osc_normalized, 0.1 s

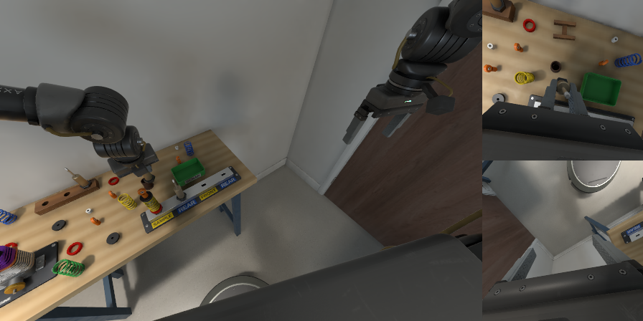R 375 -416 304, 0 0 -100, 0 100 0, 110. L 543 218 136, 36 16 -92, 40 -92 -1, 23. Base. Camera 127 -19 584, 64 -16 -75, -23 -97 0

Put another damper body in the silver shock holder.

[0.000, 0.000, 0.000, 0.000, 0.000, 0.000, -1.00, -0.026, -0.164, -0.015, 0.000, 0.000, 0.000, 1.00, 0.000, 0.000, 0.000]
